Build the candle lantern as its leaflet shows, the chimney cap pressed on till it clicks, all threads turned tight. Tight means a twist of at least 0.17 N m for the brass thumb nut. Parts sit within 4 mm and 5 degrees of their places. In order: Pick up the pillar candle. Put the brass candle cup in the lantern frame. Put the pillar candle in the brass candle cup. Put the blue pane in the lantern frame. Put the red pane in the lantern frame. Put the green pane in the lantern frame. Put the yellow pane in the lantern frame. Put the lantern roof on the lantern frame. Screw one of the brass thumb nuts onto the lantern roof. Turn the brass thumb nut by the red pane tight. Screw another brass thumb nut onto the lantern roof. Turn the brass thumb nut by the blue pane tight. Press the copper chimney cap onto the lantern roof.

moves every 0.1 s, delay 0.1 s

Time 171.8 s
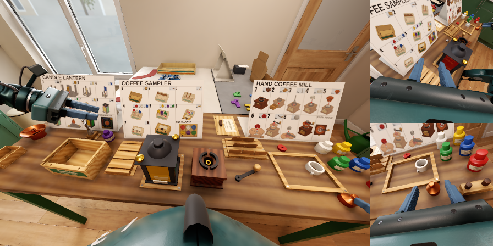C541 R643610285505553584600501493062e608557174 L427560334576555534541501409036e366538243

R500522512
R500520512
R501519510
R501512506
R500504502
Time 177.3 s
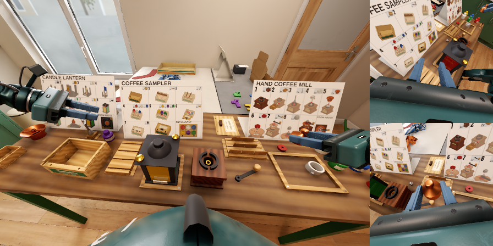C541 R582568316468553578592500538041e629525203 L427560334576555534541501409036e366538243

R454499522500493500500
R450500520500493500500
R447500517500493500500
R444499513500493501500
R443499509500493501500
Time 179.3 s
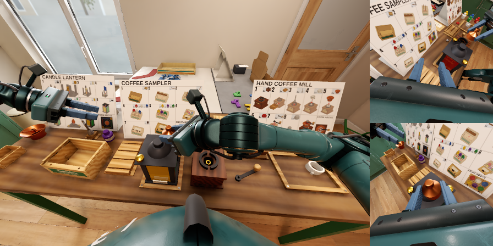C541 R484568317432553551560500580041e594562295 L427560334576555534541501409036e366538243

R478511503500496501500
R489509501
R497503500500499500500
hold
hold
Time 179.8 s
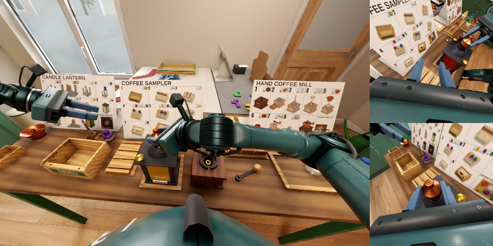C541 R476571318429553547555500583041e586564299 L427560334576555534541501409036e366538243

R500501501
R500503501
R500507501
R500509501
R500509500
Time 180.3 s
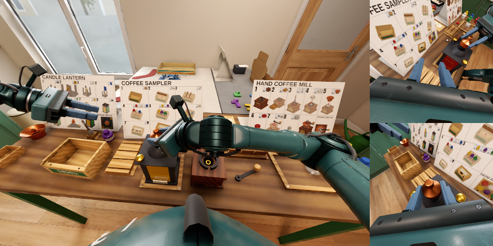C541 R476573318430553547556500583041e587565298 L427560334576555534541501409036e366538243

R500507500
R500504500
R500502500
hold
hold
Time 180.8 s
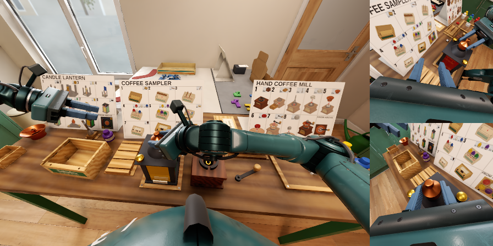C541 R476576318429553547556500583041e587567297 L427560334576555534541501409036e366538243

R500503500
R500507500
R500508500
R500507500
R500506500
R500508500
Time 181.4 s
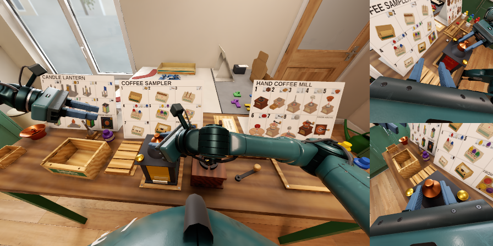C541 R476578318429553547556500583041e587569296 L427560334576555534541501409036e366538243

hold
hold
R500503500
R500499500
R501498500
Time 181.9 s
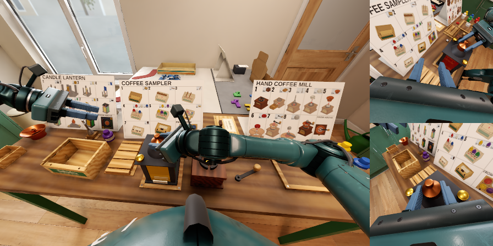C541 R476578318429552547556500583041e587569296 L427560334576555534541501409036e366538243

hold
hold
R500497500500500500516
hold
R501499499499500500500
hold
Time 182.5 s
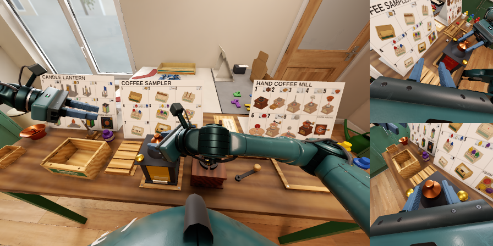C541 R476578318429553547556500583055e587568297 L427560334576555534541501409036e366538243

R501491500
R501472500e498478509
R504461497
R510463494
R519470492500500500522
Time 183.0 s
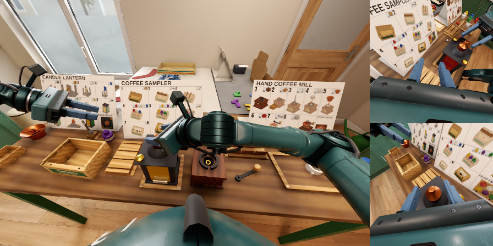C541 R477568317430553547556500583057e587561299 L427560334576555534541501409036e366538243

R526477489
R532485486
R537493486
R539498493
R538501504e540497468
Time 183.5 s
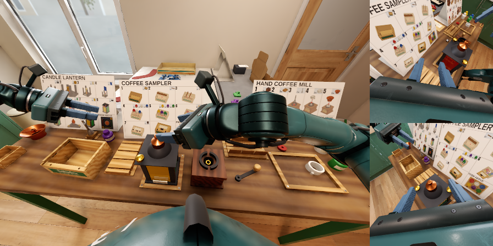C541 R491557311430553547556500583079e600555294 L427560334577554534541501409036e366538243

R530511510e534501469
R518525509
R509526506
R503513503
hold
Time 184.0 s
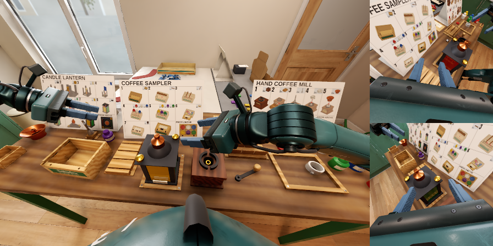C541 R505565314429553547555501583079e615558280 L427560334576555534541500409036e366538243

hold
hold
hold
hold
hold
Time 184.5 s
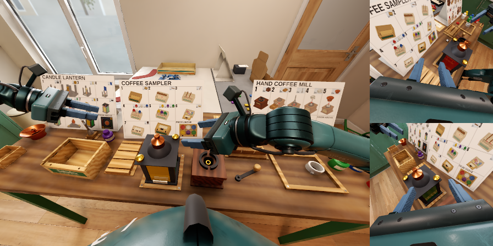C541 R505565315429553547556500583079e615559280 L427560334576555534541501409036e366538243

hold
hold
hold
hold
hold
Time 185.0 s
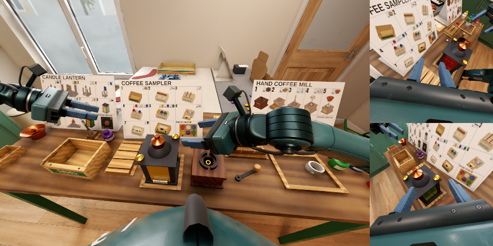C541 R505565315430553547556500583079e615559280 L427560334576555534541501409036e366538243

done
